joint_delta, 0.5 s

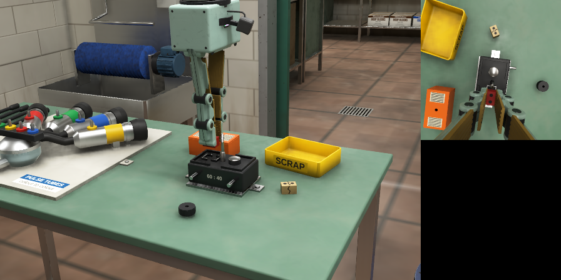R joints 39 51 79 0 50 52, 746 -581 104, -1 0 -100, 100 -1 -1, 17. Torso joints 163. Camera 1541 -139 424, -82 -46 -35, -47 88 -4

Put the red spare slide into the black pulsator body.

R501509508503479497483
